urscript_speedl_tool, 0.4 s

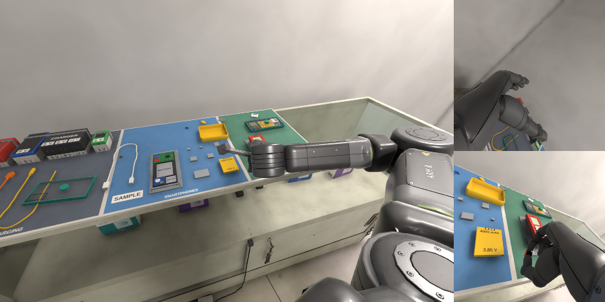R 85 423 460, -7 95 29, 24 -27 93, 3, tips 18 33 107, 19 57 109, 6 45 64, -10 43 57, -22 41 52. L -565 93 59, 9 0 100, 100 5 -9, 96, tips 15 12 123, 21 -106 124, 4 -106 125, -13 -107 122, -28 -104 102. Base. Head -32 39. Camera 469, 0 63 78, 100 0 0

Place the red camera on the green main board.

speedl(in_tool([0.004, -0.003, -0.001, 0.00, 0.00, 0.00]), a=5) # right
rq_move(254) # right
set_thumb([0.000, 0.000, 0.000]) # right
set_index([0.000, 0.000, 0.000]) # right
set_middle([0.000, 0.000, 0.000]) # right
set_ring([0.000, 0.000, 0.000]) # right
set_little([0.000, 0.000, 0.000]) # right
speedl(in_tool([-0.002, -0.005, -0.002, 0.00, 0.00, 0.00]), a=5) # left
rq_move(0) # left
set_thumb([0.000, 0.000, 0.000]) # left
set_index([0.000, 0.000, 0.000]) # left
set_middle([0.000, 0.000, 0.000]) # left
set_ring([0.000, 0.000, 0.000]) # left
set_little([0.000, 0.000, 0.000]) # left
set_base([0.000, -0.012, 0.036])
set_head([0.00, 0.00])
